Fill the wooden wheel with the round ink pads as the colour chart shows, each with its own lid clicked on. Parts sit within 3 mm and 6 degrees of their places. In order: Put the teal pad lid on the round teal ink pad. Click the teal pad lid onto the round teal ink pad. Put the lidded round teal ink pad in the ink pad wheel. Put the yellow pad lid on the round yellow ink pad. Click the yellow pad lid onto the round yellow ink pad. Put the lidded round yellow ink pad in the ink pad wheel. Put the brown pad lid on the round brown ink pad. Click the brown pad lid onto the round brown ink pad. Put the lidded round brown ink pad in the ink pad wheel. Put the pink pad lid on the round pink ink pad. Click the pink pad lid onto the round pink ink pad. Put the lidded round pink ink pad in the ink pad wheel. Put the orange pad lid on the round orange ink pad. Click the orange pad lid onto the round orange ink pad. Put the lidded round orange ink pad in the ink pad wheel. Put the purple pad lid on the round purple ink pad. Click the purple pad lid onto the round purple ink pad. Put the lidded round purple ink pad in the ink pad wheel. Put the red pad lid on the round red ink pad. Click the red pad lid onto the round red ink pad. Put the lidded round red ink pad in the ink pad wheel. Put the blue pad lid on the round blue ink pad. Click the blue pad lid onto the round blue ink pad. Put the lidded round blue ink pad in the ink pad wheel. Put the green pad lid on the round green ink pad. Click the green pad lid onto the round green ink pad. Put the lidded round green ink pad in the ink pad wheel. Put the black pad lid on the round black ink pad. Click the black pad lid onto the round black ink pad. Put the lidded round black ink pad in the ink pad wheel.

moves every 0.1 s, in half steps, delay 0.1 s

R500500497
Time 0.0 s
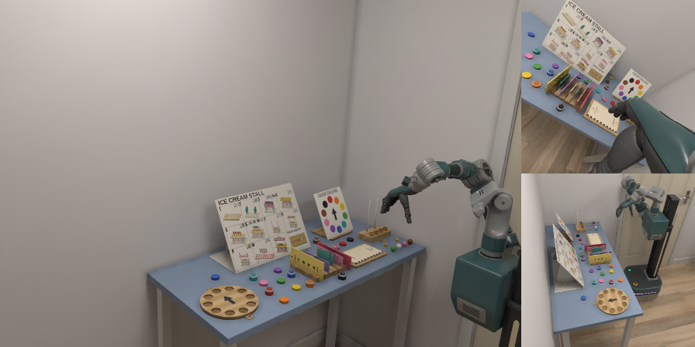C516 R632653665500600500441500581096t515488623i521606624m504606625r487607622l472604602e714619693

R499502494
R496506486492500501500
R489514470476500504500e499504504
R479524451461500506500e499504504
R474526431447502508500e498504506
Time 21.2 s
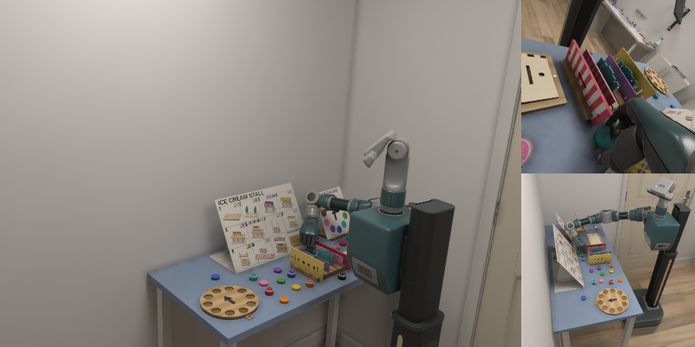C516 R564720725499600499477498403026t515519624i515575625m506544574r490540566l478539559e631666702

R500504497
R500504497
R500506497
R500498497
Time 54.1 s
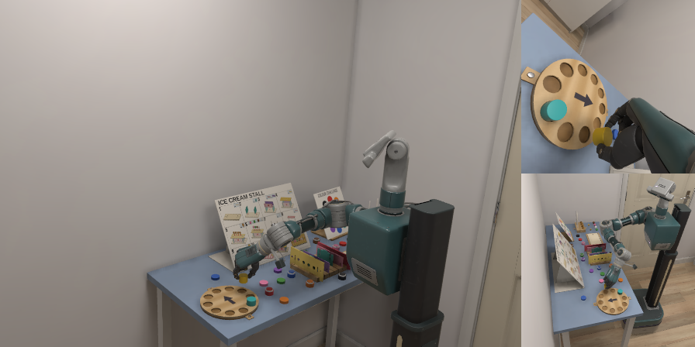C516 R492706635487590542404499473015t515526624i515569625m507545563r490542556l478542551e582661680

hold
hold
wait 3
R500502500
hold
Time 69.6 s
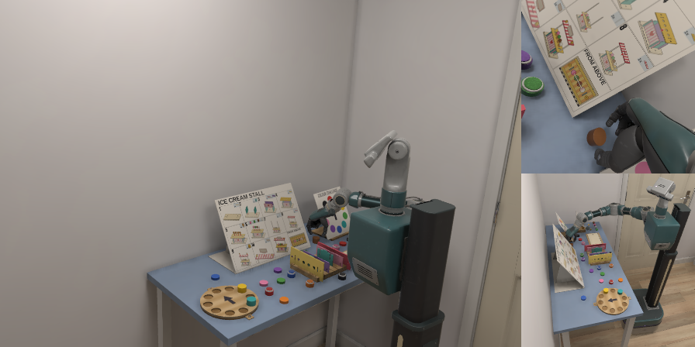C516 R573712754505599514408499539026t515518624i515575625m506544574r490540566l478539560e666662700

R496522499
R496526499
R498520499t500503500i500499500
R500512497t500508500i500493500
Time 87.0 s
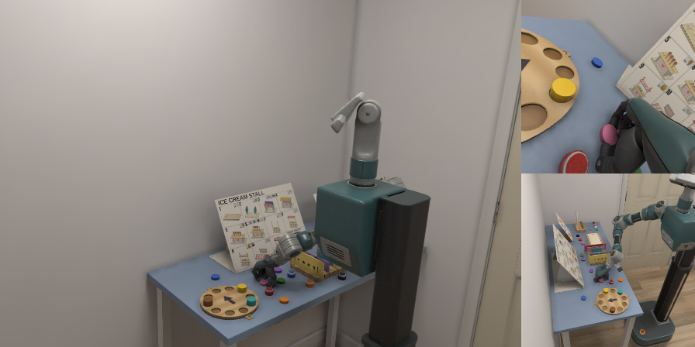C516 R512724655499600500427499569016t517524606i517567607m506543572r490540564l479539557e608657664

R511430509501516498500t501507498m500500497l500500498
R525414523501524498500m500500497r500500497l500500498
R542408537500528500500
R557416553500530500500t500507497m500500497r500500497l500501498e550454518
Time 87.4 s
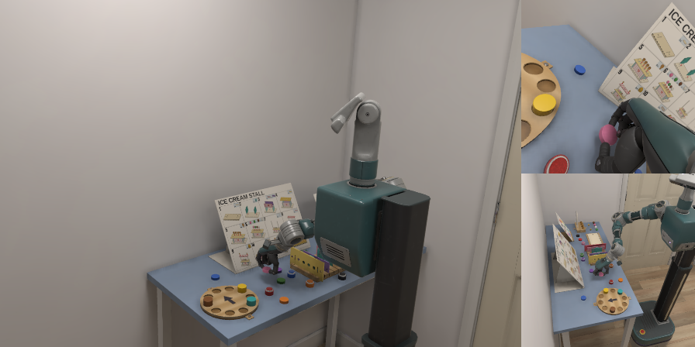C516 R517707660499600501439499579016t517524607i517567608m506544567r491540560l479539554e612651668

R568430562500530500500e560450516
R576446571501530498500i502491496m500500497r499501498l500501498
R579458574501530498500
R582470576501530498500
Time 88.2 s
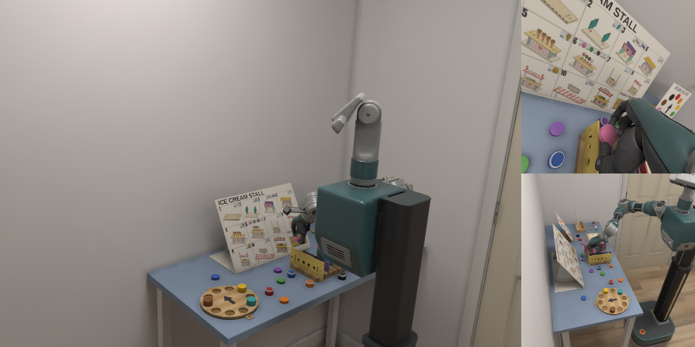C516 R547692689499600501474499597016t517525607i518567608m506544563r490541557l478541551e636636668

R585498579501530498500
R585502579500530500500
R585504579500530500500
R585510579500530500500
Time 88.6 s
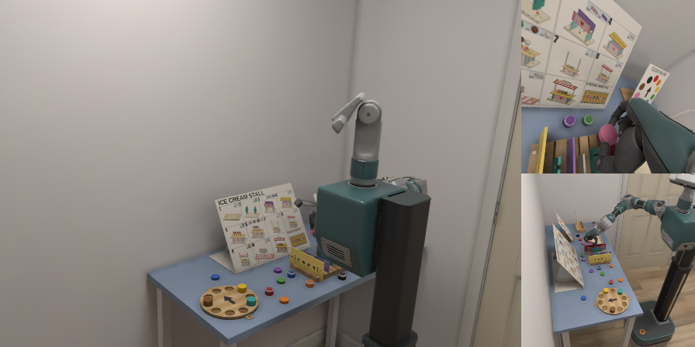C516 R564692706500600500495500600017t517525607i518567608m506545562r490543556l478542551e646630665

R584514578501530498500
R582522579503530500500
R581528578503530500500e508492496
R576542571500528500500
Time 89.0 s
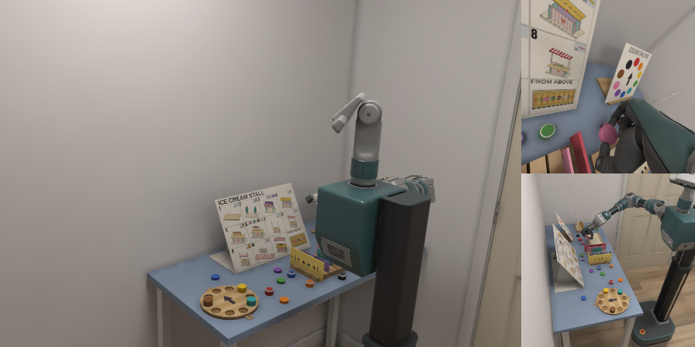C516 R584697725500600501519499598017t517525607i518567608m506545562r490543556l478542551e652627662

R568552562500528500500
R549560544501524498500
R531558528503520500500
R514548512503514500500
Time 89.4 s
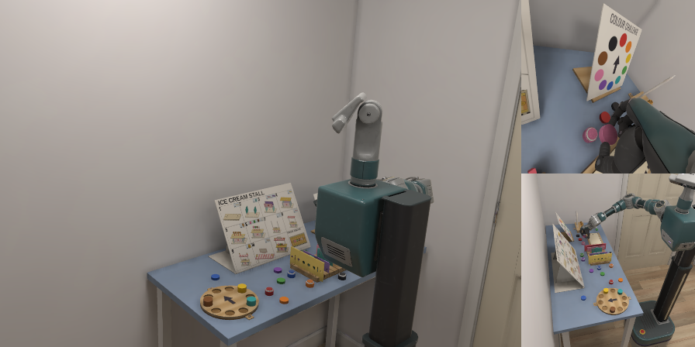C516 R594709735500600500536500593017t517525607i518567608m506545562r490543556l478542551e649631663

R506534502501510498500
R501516498
hold
hold
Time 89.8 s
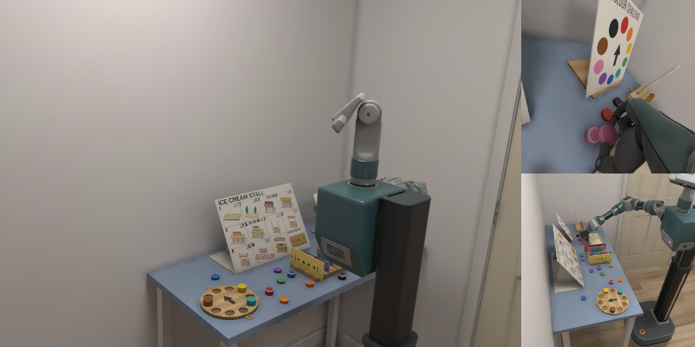C516 R595714736501600501540499592017t517525607i518567608m506545562r490543556l478542551e647634664

hold
hold
hold
R495496496
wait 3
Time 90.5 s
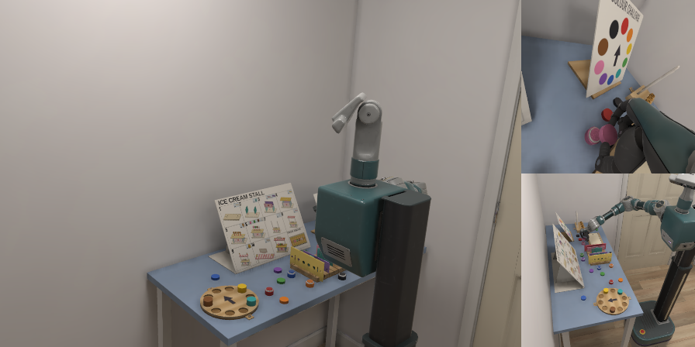C516 R595714736501600501540499592017t517525607i518567608m506545562r490543556l478542551e647634664

R496508502
R489520507501500498500
R489526507
R493524505
R499518502503500500500
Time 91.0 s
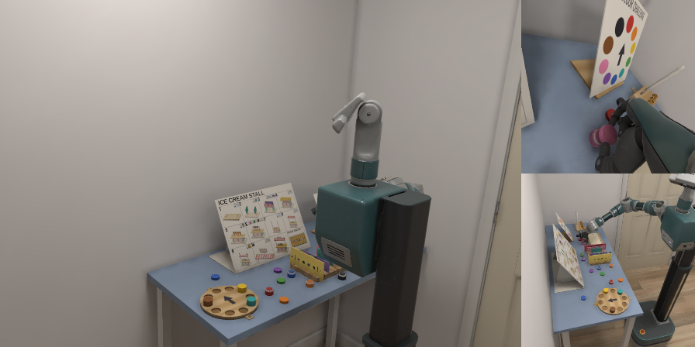C516 R593717737502600501540499592017t517525607i518567608m506545562r490543556l478542551e644636664

R500514497
R501512496
R500512497t500505499i501493497
Rt500502499i500497499
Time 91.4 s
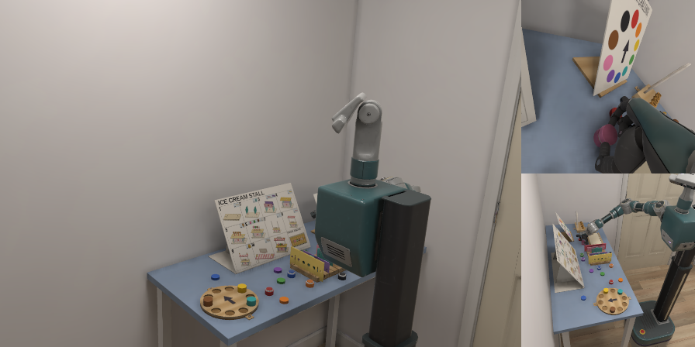C516 R593721738502600502540498592017t517525607i518567608m506545562r490543556l478542551e642638664

Rt500499500i500501500
R500496497t500498500
R500494497t500497500i500502500
R500478497t500497500i500502500
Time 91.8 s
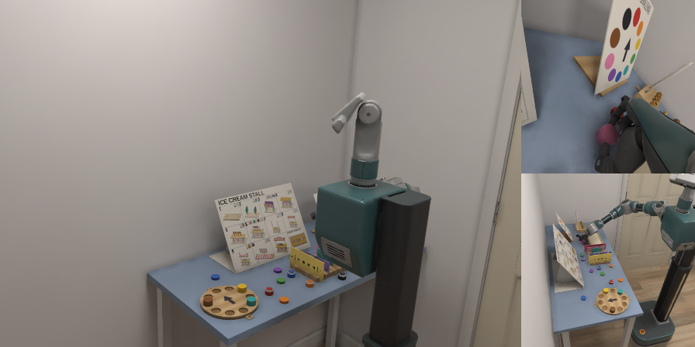C516 R593721738502600502540498592019t517523607i518569608m506545562r490543556l478542551e642638664

R502464501t499495500i499507500m500499502r500499501l500499501
R508470522m500499505r500499502l500499504
R515490538t499498500m500499506r500498506l500499503
R511510530m500500506r500499504l501499506
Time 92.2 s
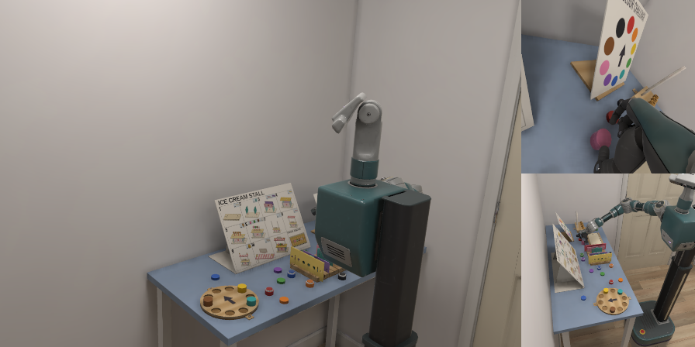C516 R594717741502600502540497592027t517518607i517575608m506544566r490542558l478541553e642637665

R503522513m500500506r500497504
R498538499m500500505r500498503l501499504
R501548496r500499503l500500502e479518503
R502550494l500500501
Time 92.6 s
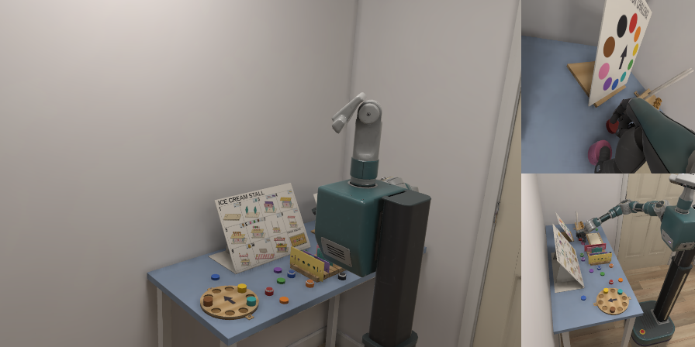C516 R595719744501600502540498592025t515519606i517576608m506544572r490539563l479539558e640638665

R505544497m500500501
R507520498t503496502r500501501
R507496495t504495502i500499499r500501501
R504486495t503495502r500501501
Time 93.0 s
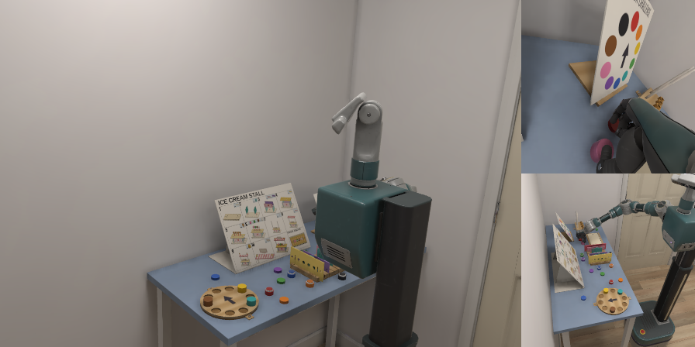C516 R595720744500600501539499592024t515521605i517576608m506544574r490539565l479539559e639638666

R498480490t502496502
R487482468t501498501
R481488451t499501500
R486496460t498502499
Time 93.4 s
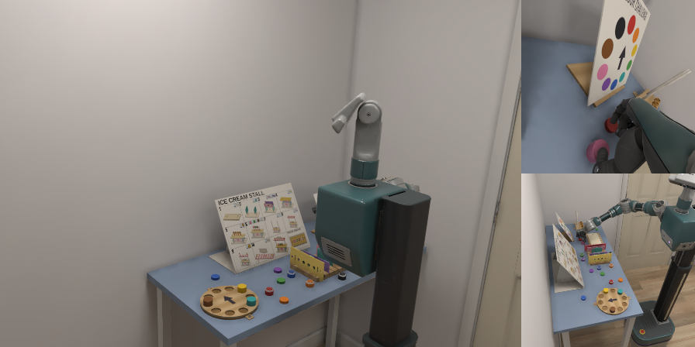C516 R594717741502600502540498592029t518516608i517575607m506544574r490540566l479539559e643636665

R494498485
hold
hold
R498510499
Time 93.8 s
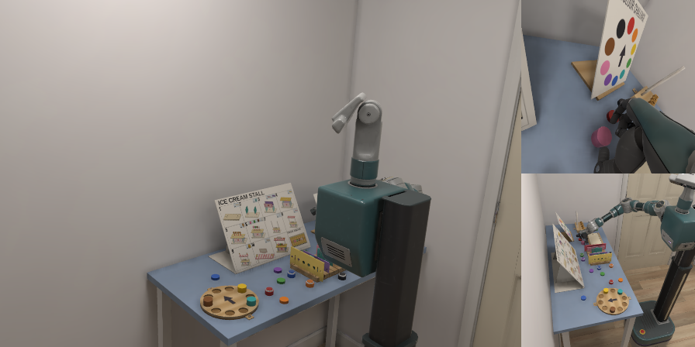C516 R593717738502600502540497592026t516518607i517575607m506544574r490540566l479539559e643636665

R500522500
R500528500
R501522498t500503500i500497501
R500512497t501508500i501492501
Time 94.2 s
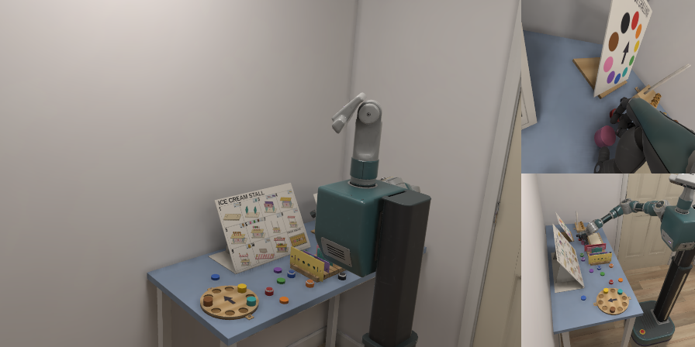C516 R593721738502600502540498592026t516518607i517575607m506544574r490540566l479539559e642638665

R500504497t501512500i501488500
Ri501488500
Rt500500499i500499499
Rt500498498i501496497m500500499r500500499l500500499
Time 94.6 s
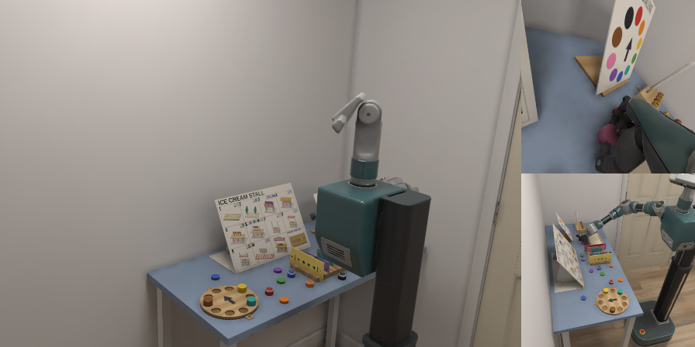C516 R593723738502600502540498592016t517525607i517568609m506544574r490540566l479539559e641639665

R500498497t500502497i501494495m500500497r500500497l500500497
R500484497t500505498i501493497l501500497
R498468496500498500500t500506499i501492498m500500497r500500497
R493448489500490500500t500507498m500500497r500500497l501501498
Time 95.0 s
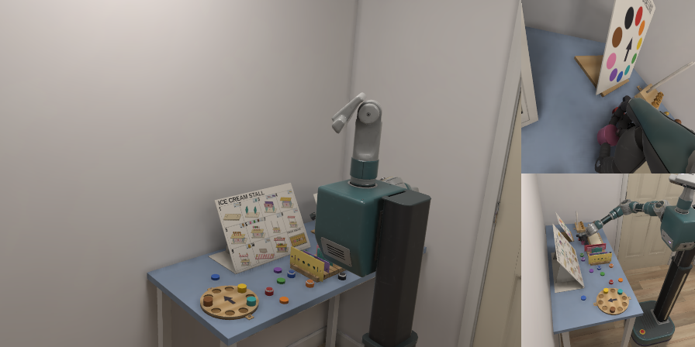C516 R593721738502600502539498592016t517524606i517567607m506544571r490540563l479539557e642638665

R485434480500480500500m500500497l500500498
R470422464500472500500m500500497r500500497l500500498
R453418447500468500500i502491496m500500497l500500498
R439426433500464500500m500500497r500501497l500501498e522466495
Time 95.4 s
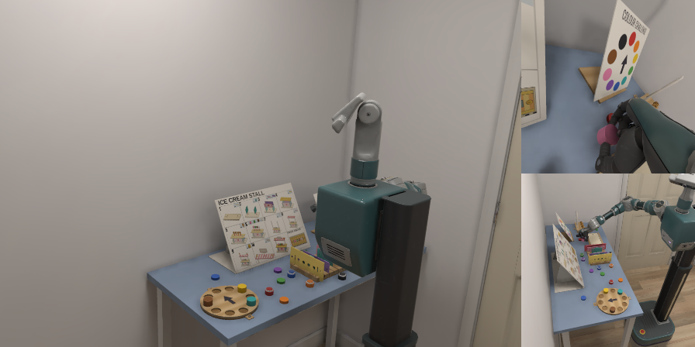C516 R588707733501600502525497597016t517525607i517567608m506544568r491540560l479540554e649631663

R431440424498464499500e515472497
R427454419497464500500m500500497l500501498
R424462416497464500500r499501499
R423470415499464502500
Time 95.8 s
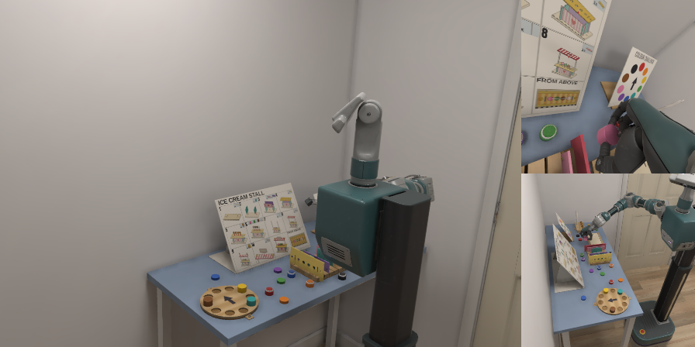C516 R574696718501600502500498600016t517525607i518567608m506544564r491541557l479541552e651627663

R421476413499464502500
R421482413500464500500m500501499r500501499l500501499
R420484412500464500500
R420488412500464500500e466514516
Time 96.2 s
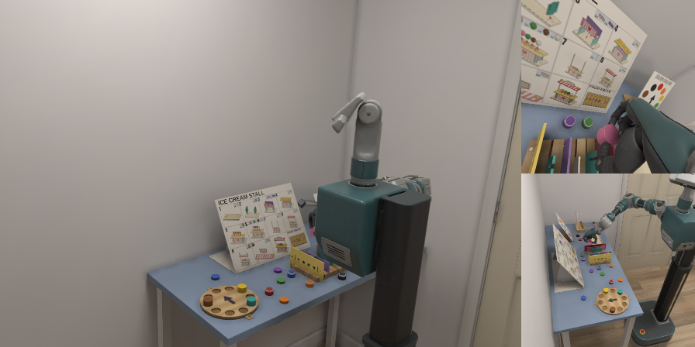C516 R560691703500600502478498598016t517525607i518567608m506544563r490542557l478541551e648629664

R420490412497464500500e459514518
R420492412497464500500e453518518
R420494412500464500500e449524517
R420496412500464500500e445526516
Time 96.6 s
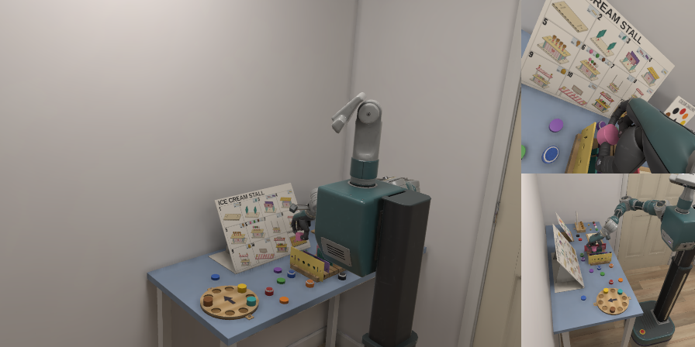C516 R544689686500600502454498589016t517525607i518567608m506545562r490542556l478542550e639633668

R420498412499464502500e436524514
R420500412499464502500
R420502412500464500500
R421504413500464500500
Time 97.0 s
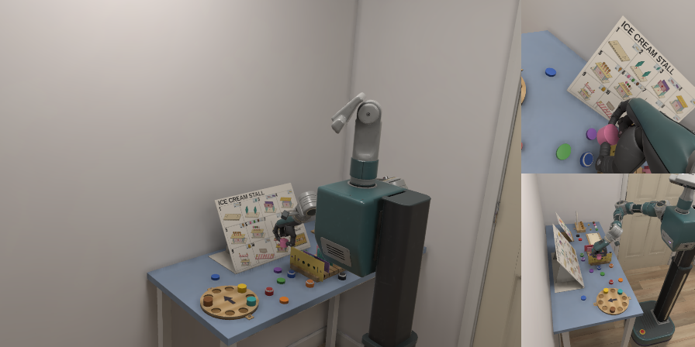C516 R526689666499600502431498572016t517525607i518567608m506545562r490542556l478542550e622640671

R421504413500466500500
R420504412499466502500e416518500
R420506412499464502500
R420510412500464500500
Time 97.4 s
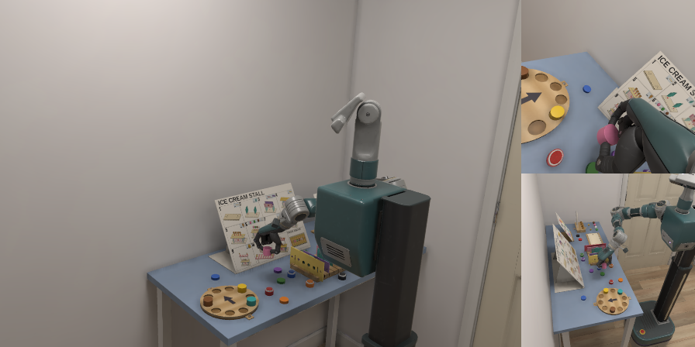C516 R509690648499600501415498553016t517525607i518567608m506545562r490542556l478542550e604644671

R421512413498464499500
R421514413498464499500e413512482
R420518415499464502500e416510479
R421524413499464502500e417512472
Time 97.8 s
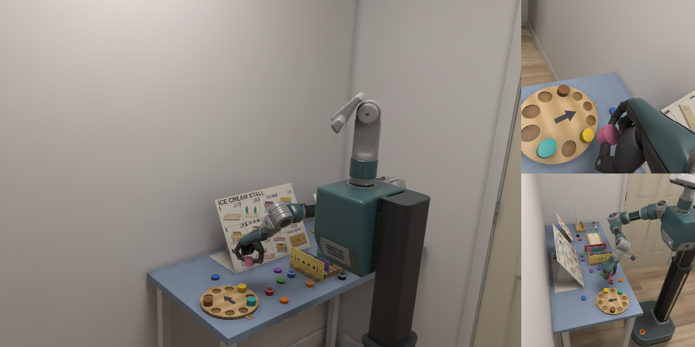C516 R493692631500600501405499530016t517525607i518567608m506545562r490542556l478542550e586647668

R424530416499464502500e420514467
R428540421499466502500e427514463
R434550429500468500500
R450554445500472500500
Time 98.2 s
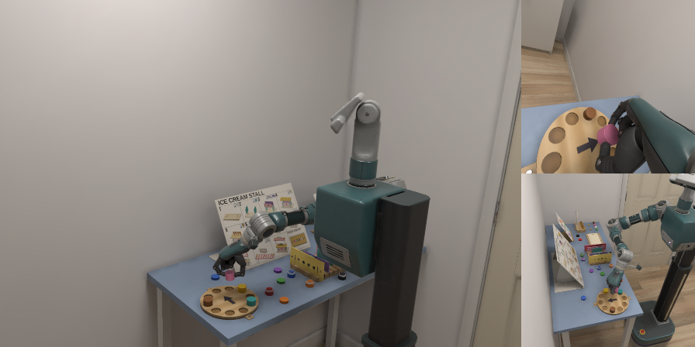C516 R478700614499600500400499505016t517525607i518567608m506545562r490542556l478542550e570650660

R467556462500476503500
R484546479500484503500
R495534491499488502500
R500516497
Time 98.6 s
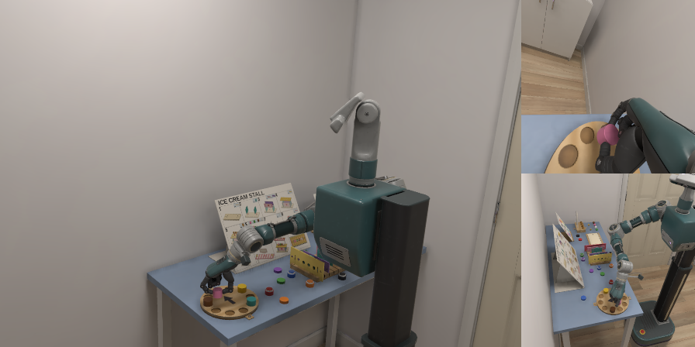C516 R471710607499600500400499490016t517525607i518567608m506545562r490542556l478542550e566653656

R501508498500498500500
hold
hold
hold
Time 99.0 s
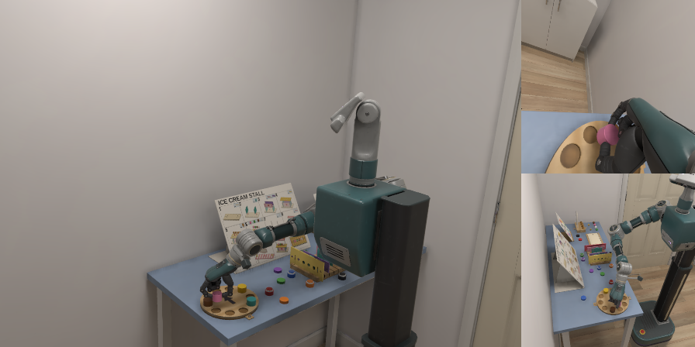C516 R471711607499600500401499488016t517525607i518567608m506545562r490542556l478542550e566654656

hold
hold
R501500498
hold
R501500498
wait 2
R499506486502500501500
R498514475505500504500
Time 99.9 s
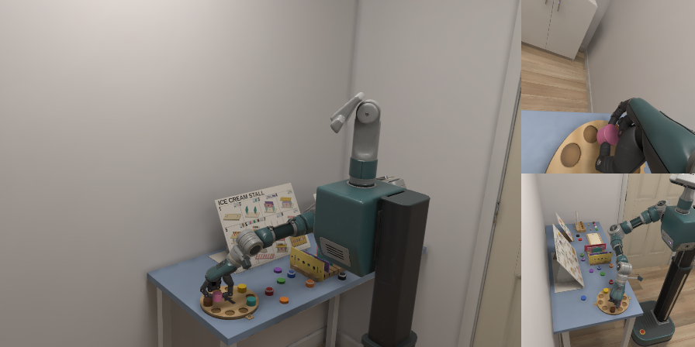C516 R471712607499600500401499488016t517525607i518567608m506545562r490542556l478542550e566654655

R496522473
R498524483503500503500
R499526492
R501524496
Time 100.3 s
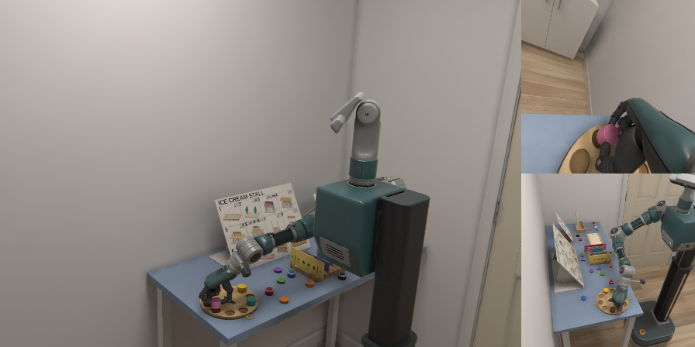C516 R471717603497600502401497488016t517525607i518567608m506545562r490542556l478542550e566658652

R500520497
R500518497
R501514498
hold
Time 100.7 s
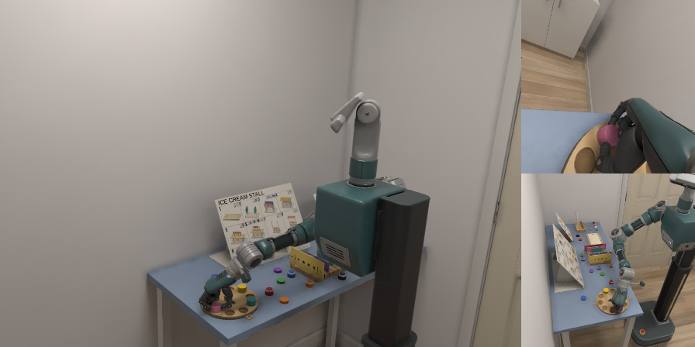C516 R471720603497600502401497488016t517525607i518567608m506545562r490542556l478542550e566660651

hold
R500500500t501504498i501493497
R500498500t500501499i500497499e496494505
Rt500499500i500501500e496492505
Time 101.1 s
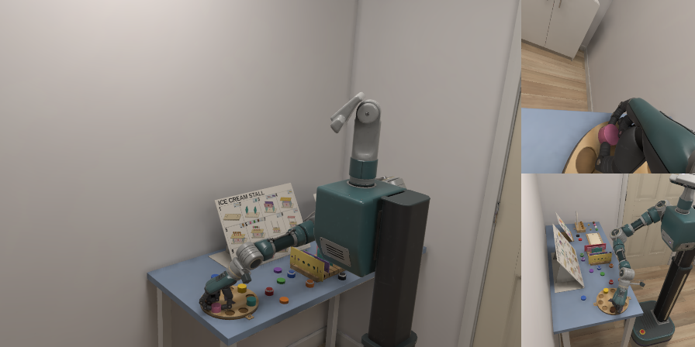C516 R471720604497600502401497488016t518525606i518567608m506545562r490542556l478542550e566659651

R500496497t499498500i500501500
R504484498t499498500i500502500
R510474501t499497500i500502500
R531470510504496501500t499495500i499507499m500499502r500499502l500499501
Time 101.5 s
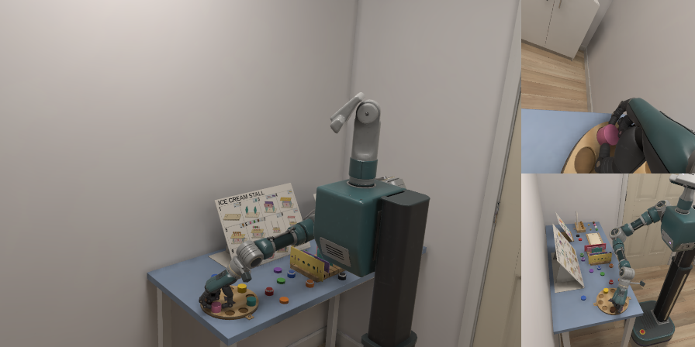C516 R471718604497600502401497488020t517523607i518570608m506545562r490542556l478542550e566658652

R554472516507490501500m500499506r500497503l501497503
R582482527510486501500r500498506l500499504
R601492535513484500500i499501500m500500506l500500505e580478551
R611500538514482502500m500500506r500500503l500499505e590474549
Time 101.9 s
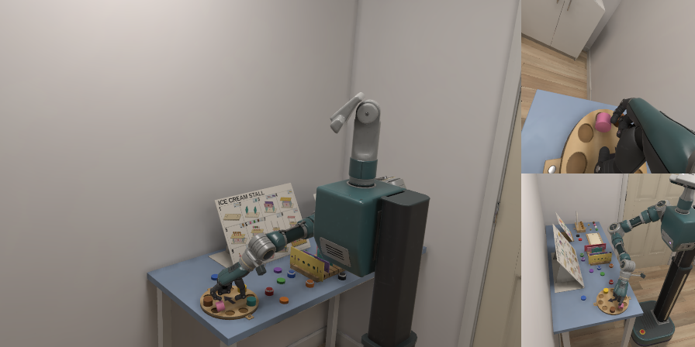C516 R484714608495600507402497481027t516518607i517576607m506544568r490540561l478540554e574656659

R610500537514482502500r500500502
R610500537514482502500m500500503r500500502l501499503
R608502536514482502500r500500502
R608502536513482503500r500500502
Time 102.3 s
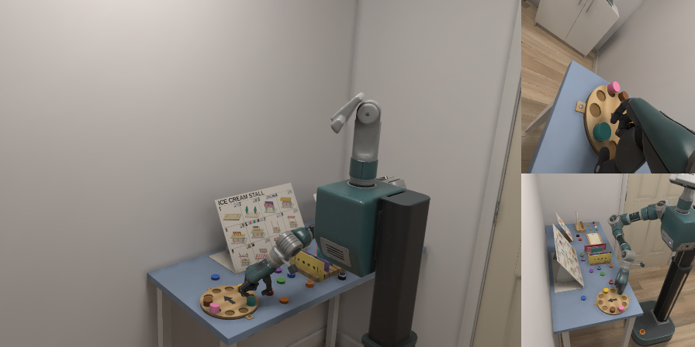C516 R506714617492598517405497469027t516518607i516576608m506544573r490540564l479539559e594651668

R602502533512484502500m500500501r500500502e607462516
R588504529512486502500e592462509
R569508524509488502500
R545514514506492502500
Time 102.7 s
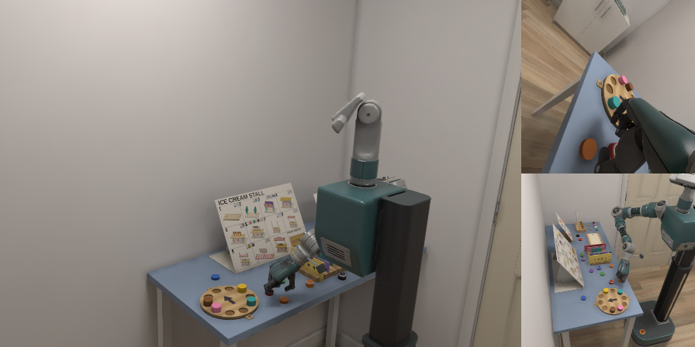C516 R527715625487596525410498457027t516518607i516576608m506544574r490540566l479539559e619643671

R528516507504496501500
R512512502503498500500
hold
hold
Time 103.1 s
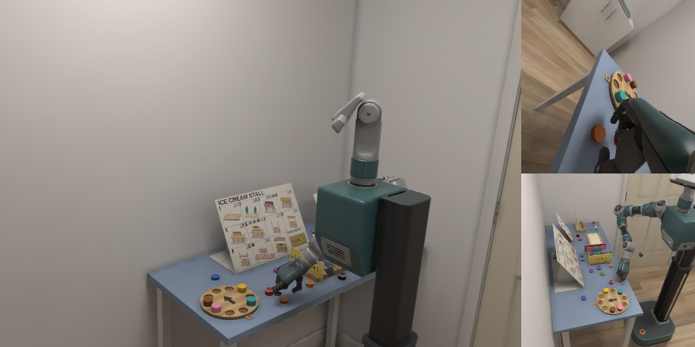C516 R531717627486595526411499455027t516518607i516576608m506544574r490540566l479539559e623643670

hold
R494512498
R490524497
R490532497
R494530498
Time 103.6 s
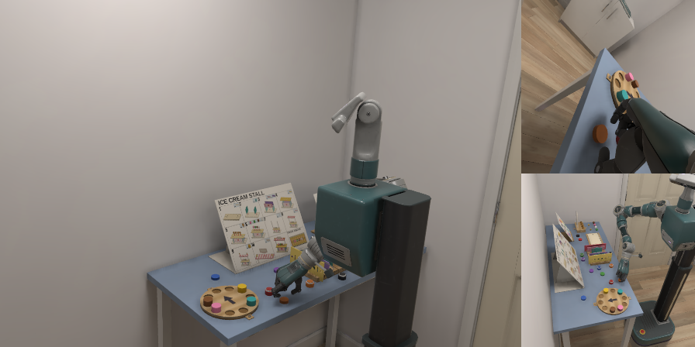C516 R530720627486596526410499455027t516518607i516576608m506544574r490540566l479539559e621645669

R498526499
R500518497t500503500i500497500
R498510499t501509500i501492500
R500506497t501512500i501488501
